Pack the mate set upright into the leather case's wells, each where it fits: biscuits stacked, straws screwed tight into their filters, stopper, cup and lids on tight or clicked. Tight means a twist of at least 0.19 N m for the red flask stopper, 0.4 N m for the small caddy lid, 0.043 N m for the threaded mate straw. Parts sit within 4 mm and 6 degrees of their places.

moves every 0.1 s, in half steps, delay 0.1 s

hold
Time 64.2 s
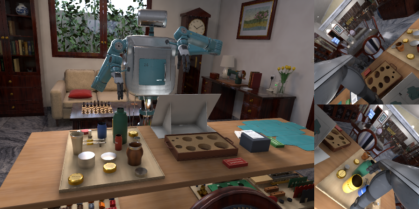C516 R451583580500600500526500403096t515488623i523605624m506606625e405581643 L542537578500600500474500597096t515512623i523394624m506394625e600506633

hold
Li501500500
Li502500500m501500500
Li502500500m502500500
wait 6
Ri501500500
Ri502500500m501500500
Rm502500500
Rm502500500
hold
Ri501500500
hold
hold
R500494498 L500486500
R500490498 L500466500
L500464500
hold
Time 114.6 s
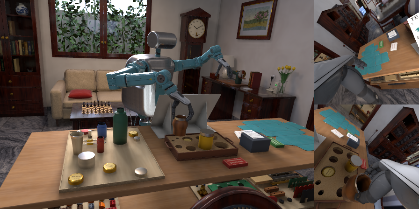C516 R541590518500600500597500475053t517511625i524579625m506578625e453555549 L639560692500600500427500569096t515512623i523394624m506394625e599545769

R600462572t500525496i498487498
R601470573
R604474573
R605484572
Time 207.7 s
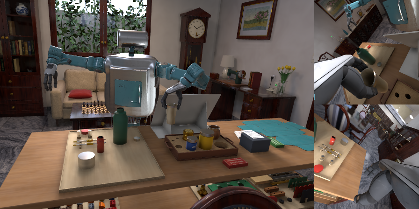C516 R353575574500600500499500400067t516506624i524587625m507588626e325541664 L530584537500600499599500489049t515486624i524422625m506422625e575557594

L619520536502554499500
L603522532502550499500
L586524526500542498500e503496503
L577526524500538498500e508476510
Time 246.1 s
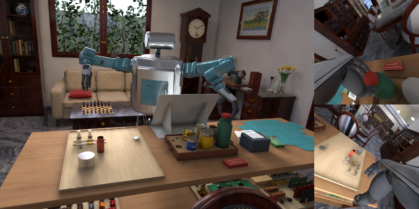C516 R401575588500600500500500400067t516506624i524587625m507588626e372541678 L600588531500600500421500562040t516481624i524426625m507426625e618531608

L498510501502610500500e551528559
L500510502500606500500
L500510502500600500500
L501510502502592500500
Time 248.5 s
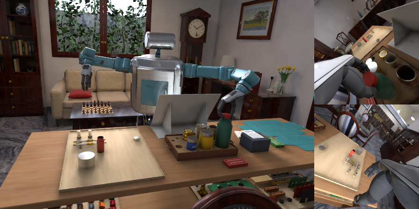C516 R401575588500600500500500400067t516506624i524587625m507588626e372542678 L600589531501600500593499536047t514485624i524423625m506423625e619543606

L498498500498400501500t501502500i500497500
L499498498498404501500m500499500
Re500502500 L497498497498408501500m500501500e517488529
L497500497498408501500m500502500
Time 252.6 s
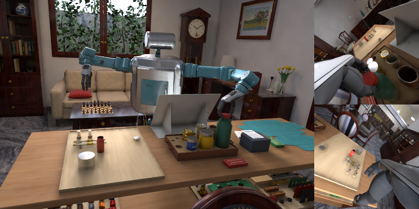C516 R401575588500600500500500400067t516506624i524587625m507588626e372542678 L599589531500600499594501533040t515481624i524427625m506426625e619544606

L502502500t500501500i500499500m500499500
L500500500502494500500t500501500i500499500m500499500
L500500500502470500500t500502500i500498500m500498500
L500500500500442500500t500502500i500498500m500498500
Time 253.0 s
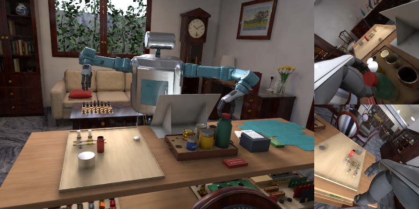C516 R401575588500600500500500400067t516506624i524587625m507588626e372542678 L599589531500600500591500541045t515484624i524424625m506424625e621544608

L500500500500420500500t501505500i500495500m500494500e552490561
L500500500500410500500m500494500
L498500500500408502500t500502500
L499498498498408501500m500499500
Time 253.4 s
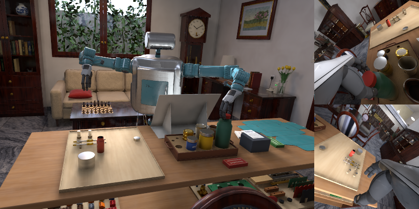C516 R401575588500600500500500400067t516506624i524587625m507588626e372542678 L599589531501600500552499586055t515488624i524420625m506417625e630543620

L499498498500406502500i500499500m500501500
L499500498500404502500
L499500496500400500500
L501500496500394500500e469476461
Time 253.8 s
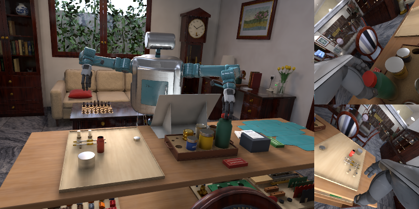C516 R401575588500600500500500400067t516506624i524587625m507588626e372542678 L599589531500600501495499600054t515488624i524419625m506418625e631542621

L503500497498388500500
L503498497499384498500
L502500499500382498500e426474427
L502500499500382500500
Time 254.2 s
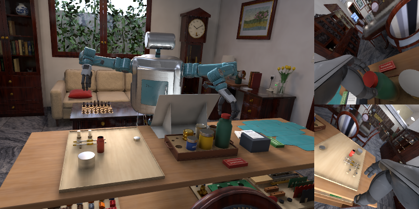C516 R401575588500600500500500400067t516506624i524587625m507588626e372542678 L600589530500600500425500566054t515488624i524419625m506418625e623537611

L502500500502384500500t500499500i500501500m500501500
L501502502502396499500t500495500i500505500m500505500
L500502502502412499500
L500502502502442500500t501500500i500505500m500505500
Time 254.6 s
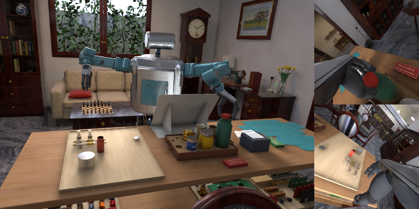C516 R401575588500600500500500400067t516506624i524587625m507588626e372542678 L600589530500600500400500495050t515486624i524422625m506421625e606536597

L500500502500474500500t501502500i500505500m500505500
Li500505500m500505500
L500500500i500505500m500505500
L499502498502522500500i500505500m500504500e514490510
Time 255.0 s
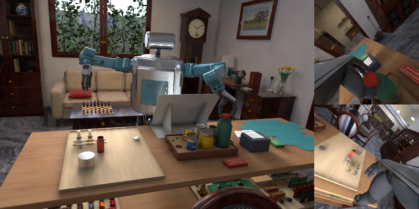C516 R401575588500600500500500400067t516506624i524587625m507588626e372542678 L600589531500600500403500476045t515487624i524427625m506427625e599537593

L499504498502548500500t500498500i499501500m501500500
L498506500500576500500t500487499i499504499m500503499
L498508500500596500500t500477496i499509498m500508497
L498506501500606502500t501473494i499513497m499512496e583500563
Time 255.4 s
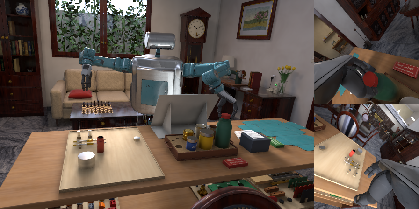C516 R401575588500600500500500400067t516506624i524587625m507588626e372542678 L600590530501600500401501516041t516485624i524429625m506428625e606536597

L498506501500608502500
L498506501500610502500t501474494i498516496m500515495
L497506503502610500500
L497506503502608500500t500474494
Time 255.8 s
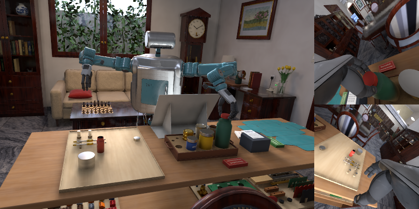C516 R401575588500600500500500400067t516506624i524587625m507588626e372541678 L599590530500600500441501581040t516483624i524429625m506429625e622537611

L499506504502606500500
L501506504500600502500
L503506503500596502500
L503506503502592500500
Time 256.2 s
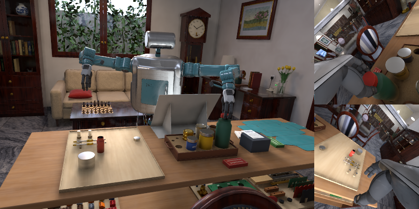C516 R401575588500600500500500400067t516506624i524587625m507588626e372541678 L599590531500600499510501599040t515483624i524430625m506429625e631542621

L504506501502590500500
L502506500502592500500
L501506502502598500500
L501506502502602500500
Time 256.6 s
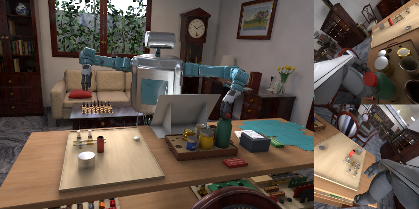C516 R401575588500600500500500400067t516506624i524587625m507588626e372541678 L599590531501600499569500572040t515484624i524430625m507429625e629544618

L501506502502596500500
L501506502502582500500
L501506502502552499500
L501506502502522499500
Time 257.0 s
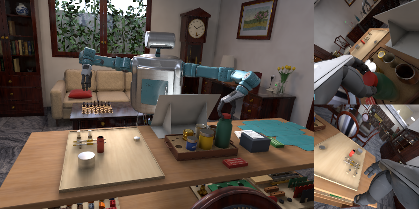C516 R401575588500600500500500400067t516506624i524587625m507588626e372541678 L599590531499600499598501518039t515484624i524430625m507429625e616545603

hold
hold
hold
L502502500t501484497i499509498m500508498
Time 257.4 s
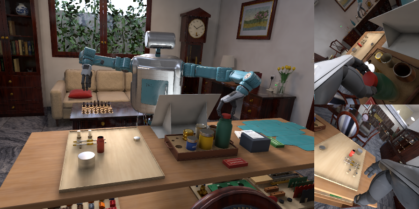C516 R401575588500600500500500400067t516506624i524587625m507588626e372541678 L599590531500600499599501513039t515484624i524430625m507429625e611545600

L502500500t500497500i500501500m500502500
Lt500501500i500499500m500499500
L500498500502494500500t500501500i500498500m500498500
L500498500500470500500t500501500i500498500m500498500
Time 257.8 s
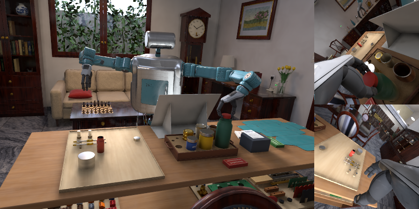C516 R401575588500600500500500400067t516506624i524587625m507588626e372541678 L599590531500600500599500514043t515486624i524428626m507427625e611545599

L500498500500442500500t500502500i500498500m500498500e574492565
L501498502500416500500t500505500i500491500m500493500
L500500502500400502500t500502500m500492500
L496498499498398501500i499494500m500493500
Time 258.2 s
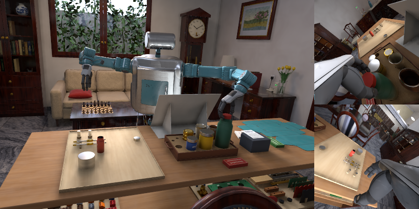C516 R401575588500600500500500400067t516506624i524587625m507588626e372542678 L600590531501600501583499556053t515489624i525422626m507421625e623544610

L496498499498402501500m500498500
L499498498500408502500t500499500m500501500
L499500498500408502500
L499500498498408501500e500486498
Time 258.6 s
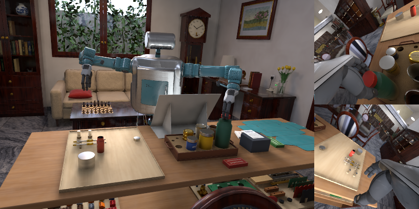C516 R401575588500600500500500400067t516506624i524587625m507588626e372542678 L599590531501600501529499596055t515488624i524419626m507418625e631544621

L499500498498402501500
L501498496500396500500
L503502497500390500500
Re502500500 L501500496500386500500e443474434
